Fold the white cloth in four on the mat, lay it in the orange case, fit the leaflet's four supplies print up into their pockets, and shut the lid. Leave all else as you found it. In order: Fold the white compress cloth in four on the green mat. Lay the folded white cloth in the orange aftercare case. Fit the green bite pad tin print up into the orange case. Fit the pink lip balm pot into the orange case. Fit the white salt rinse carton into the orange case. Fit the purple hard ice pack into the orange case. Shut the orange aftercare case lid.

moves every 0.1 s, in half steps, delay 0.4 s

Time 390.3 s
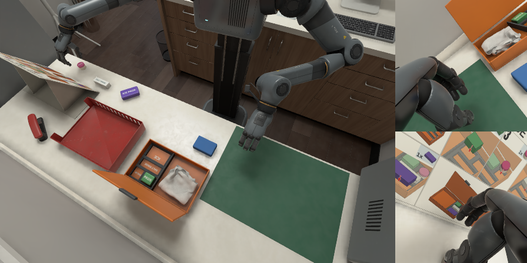C563 R321673455499600497429497430053t517512624i527581625m506582625r487540567e421619503 L540667322492598484546518587027t517475623i525432624m506431625r485431621e634632394

hold
hold
R507518504
R513534506
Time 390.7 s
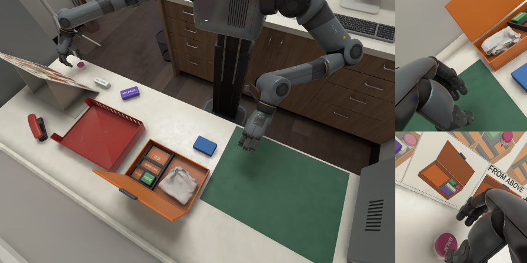C563 R315682461500600499428500431053t517512624i527581625m506582625r487540567e418621496 L540667322492598484546518587027t517475623i525432624m506431625r485431621e634632394

R511538505
R504532501
R502520501
hold
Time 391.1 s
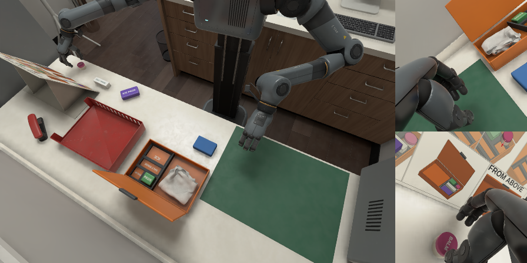C563 R316684462500600500428500431053t517512624i527581625m506582625r487540567e418622496 L540667322492598484546518587027t517475623i525432624m506431625r485431621e634632394

R500500500
Rt500503500i500497500m500497500
Rt500509500i499492500m500492500
Rt500512500i499488500m500488500
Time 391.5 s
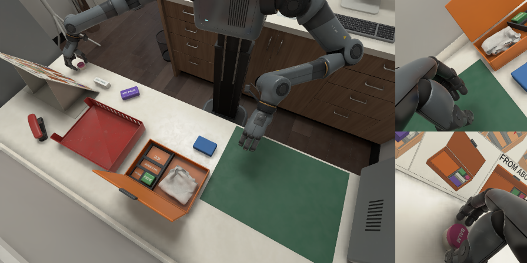C563 R317690462500600500427500431053t517512624i527581625m506582625r487540567e419625495 L540667322492598484546518587027t517475623i525432624m506431625r485431621e634632394

Rt500511500i499489500m500488500
Rt500502500i500498500m500499500
Rt500507499i500497499m500499499r500501498
Rt501513497i500494498m500497498r500500497
Rt501514497i499493498m500495498
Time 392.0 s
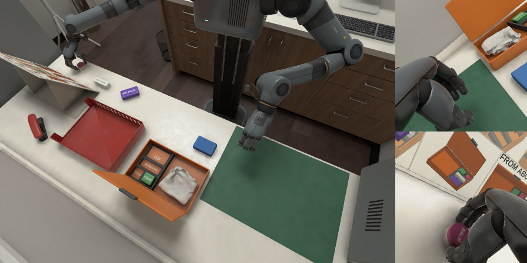C563 R317690463500600500427500431040t517519624i526574625m506575625r487540567e419625495 L540667322492598484546518587027t517475623i525432624m506431625r485431621e634632394

Rt502515497i499490498m500492498r500500497
Ri499489498r500500497
Rr500500497
R500492500i499490498r500500497
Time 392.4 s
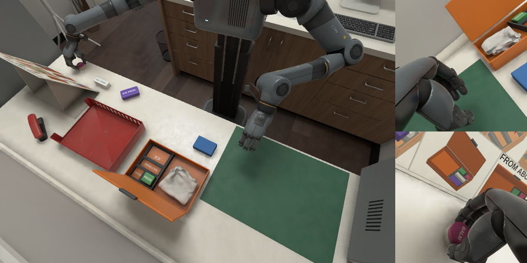C563 R317690462500600500427500431034t517522624i526572625m506572624r487541565e419625495 L540667322492598484546518587027t517475623i525432624m506431625r485431621e634632394

R500482500
R500472500m500494498r500500497
R502466501
R502462501
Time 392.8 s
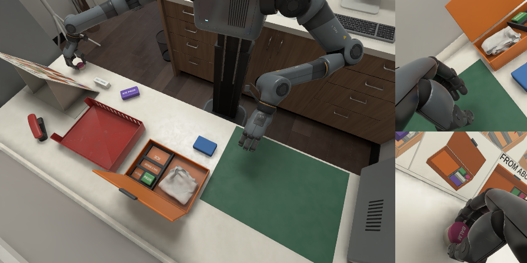C563 R317690462500600500427500431032t517522624i526572625m506571624r487540562e419625495 L540667322492598484546518587027t517475623i525432624m506431625r485431621e634632394

R499464502t501515496r500501499
R500478500
hold
Rr500501499
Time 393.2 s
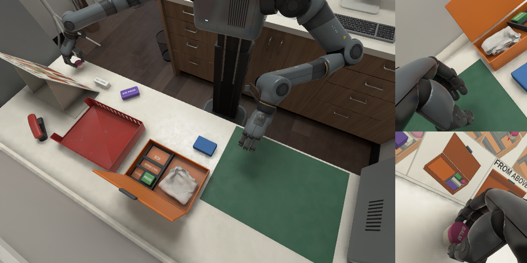C563 R317685462500600500427500431033t517522624i526571625m506571624r487540558e420623498 L540667322492598484546518587027t517475623i525432624m506431625r485431621e634632394

hold
R502496499
R515480492
R530460482499498502500e519482543
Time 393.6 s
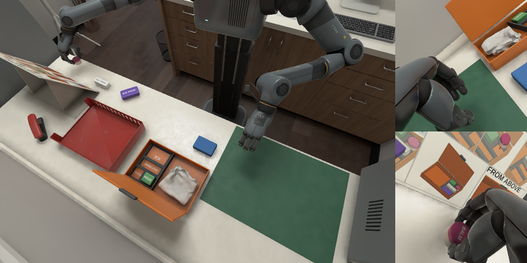C563 R317680462500600500428500431033t517522623i526571625m506571624r487541557e420621500 L540667322492598484546518587027t517475623i525432624m506431625r485431621e634632394

R556448466498498501500e533480560
R579446450495496503500
R596462436495494503500
R607482427495494503500
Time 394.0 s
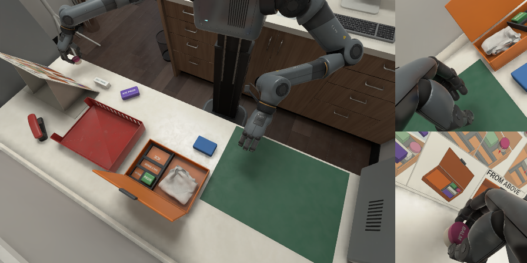C563 R319678461500600500428500431033t517522623i526571625m506571624r487542557e421621501 L540667322492598484546518587027t517475623i525432624m506431625r485431621e634632394

R610494424495494503500
R610496424493494502500
R609496421493492502500
R607496419494492505500
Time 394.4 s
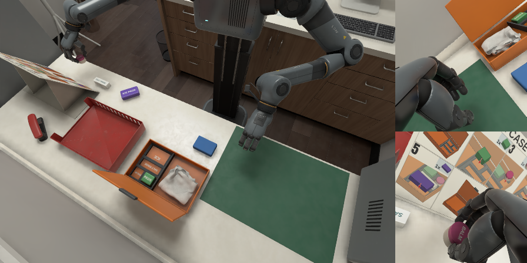C563 R336668449497600498430496428032t517522623i526571625m506571624r487542557e429618514 L540667322492598484546518587027t517475623i525432624m506431625r485431621e634632394

R603496413494494505500
R597496410493494502500
R591498404493492502500
R586500398495492503500
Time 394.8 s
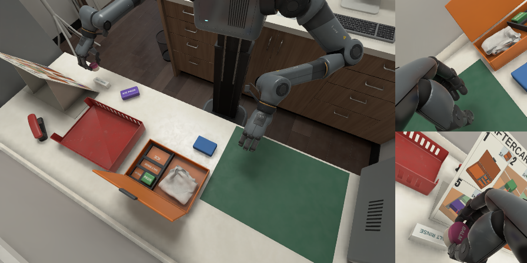C563 R360668432494600494434491425032t517522623i526571625m506571624r487542557e439622520 L540667322492598484546518587027t517475623i525432624m506431625r485431621e634632394

R579498394495494503500
R576498389493494502500
R569500387493494502500e468538426
R562500383495492503500e465538415
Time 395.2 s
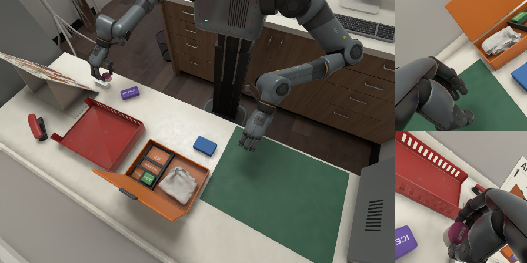C563 R381668412491599489438486423032t517522623i526571625m506571624r487542557e442630517 L540667322492598484546518587027t517475623i525432624m506431625r485431621e634632394

R556502381495492503500e471540402
R556502379496494501500e479538394
R556502379496494501500e486534392
R556500379493494502500e495530388
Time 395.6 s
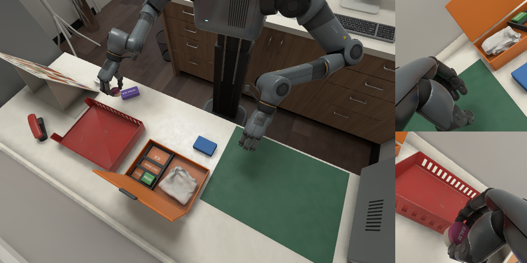C563 R396668388489598485442482421032t517522623i526571625m506571624r487542557e437640504 L540667322492598484546518587027t517475623i525432624m506431625r485431621e634632394

R556502379493494502500e504524388
R556502379495494503500e510516388
R556502379495494503500e516510388
R554502380493494502500e521502392
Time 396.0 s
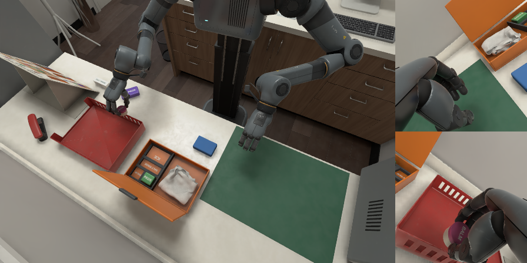C563 R410668358489598482446478419033t517522623i526571625m506571624r487542557e432649475 L540667322492598484546518587027t517475623i525432624m506431625r485431621e634632394

R551506382493494502500e526496397
R542512385495494503500e527488400
R523524394495496503500e526484412
R500536406495496503500
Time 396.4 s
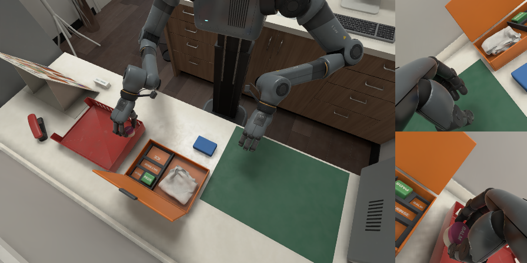C563 R420669335487597478449475418033t517522623i526571625m506571624r487542557e434651456 L540667322492598484546518587027t517475623i525432624m506431625r485431621e634632394

R485540429
R481534453
R485522479
hold
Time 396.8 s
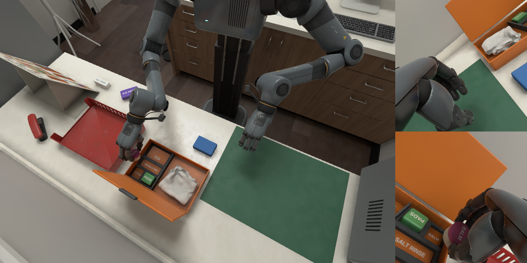C563 R427672311486596475453472417033t517522623i526571625m506571624r487542557e439649434 L540667322492598484546518587027t517475623i525432624m506431625r485431621e634632394

R495504503498500499500
hold
hold
R499500502
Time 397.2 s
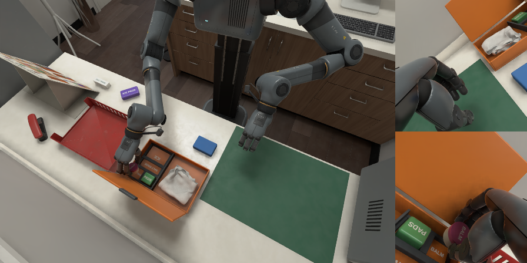C563 R424678302486596474453471417032t517522623i526571625m506571624r487542557e443645425 L540667322492598484546518587027t517475623i525432624m506431625r485431621e634632394

hold
R500510500
R499530498
R499540496
